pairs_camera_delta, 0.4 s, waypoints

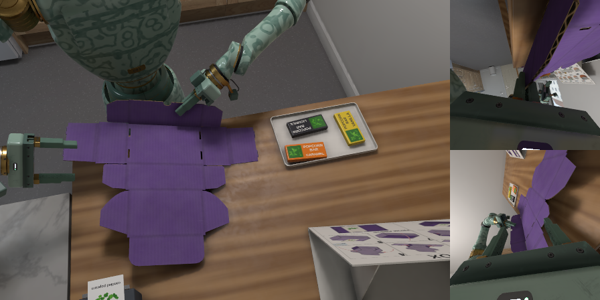R -351 26 811, 90 3 44, -24 87 43, 76. L -123 -112 989, -75 62 23, 19 54 -82, 3. Base. Camera 876, -2 -51 -86

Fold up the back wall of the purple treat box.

R: position x=+0 y=+0 z=+0 rotation rx=-0.1 ry=-0.1 rz=+0.0 | L: position x=+6 y=-7 z=-9 rotation rx=-5.2 ry=-0.9 rz=+5.9 grip=-3 | base forward=+0 left=+0 turn_left=+0.0
